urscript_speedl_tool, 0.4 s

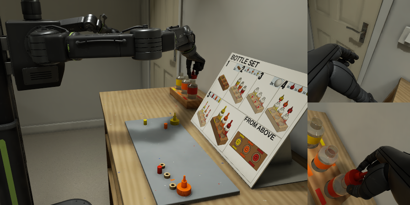R 175 264 1126, 0 100 0, 75 0 66, 16, tips 14 20 105, 13 59 105, 6 37 53, -9 36 47, -18 35 43. L -169 152 1502, 74 61 -26, -33 0 -94, 81, tips 13 10 103, 18 -89 104, 3 -90 105, -11 -90 102, -24 -88 86. Base. Camera 406, 0 33 94, 100 0 0

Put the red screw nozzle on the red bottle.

speedl(in_tool([-0.001, -0.002, 0.012, -0.03, 0.00, 0.00]), a=5) # right
rq_move(252) # right
set_thumb([0.000, 0.000, 0.000]) # right
set_index([0.000, 0.000, 0.000]) # right
set_middle([0.000, 0.000, 0.000]) # right
set_ring([0.000, 0.000, 0.000]) # right
set_little([0.000, 0.000, 0.000]) # right
speedl(in_tool([0.000, 0.000, 0.000, 0.00, 0.00, 0.00]), a=5) # left
rq_move(0) # left
set_thumb([0.000, 0.000, 0.000]) # left
set_index([0.000, 0.000, 0.000]) # left
set_middle([0.000, 0.000, 0.000]) # left
set_ring([0.000, 0.000, 0.000]) # left
set_little([0.000, 0.000, 0.000]) # left
set_base([0.000, 0.000, 0.000])
